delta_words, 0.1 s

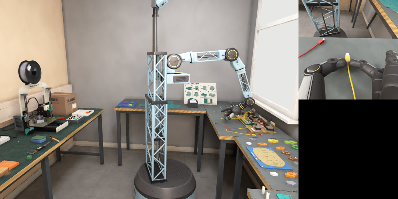R 731 601 1904, -68 68 28, 27 -12 95, 7, tips 0 -17 158, 30 113 167, 0 13 160, -30 113 166. Base. Camera 635, 0 21 98, 100 0 0

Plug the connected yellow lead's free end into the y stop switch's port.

R right 0 tipaway 0 close 7t500509495i500495503m500486492r500494504 B500500500
